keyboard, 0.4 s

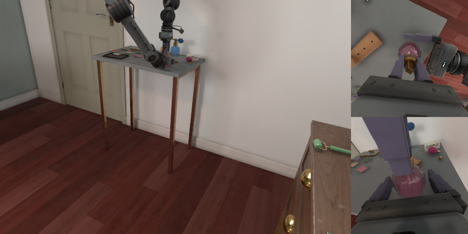R -35 408 1549, 20 26 94, 98 0 -21, 94. L -37 349 1543, -1 100 0, -29 0 -96, 30. Base. Camera 1245, 3 46 89, 100 -6 0

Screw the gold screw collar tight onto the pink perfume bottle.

L> f1 s1 q45 x8
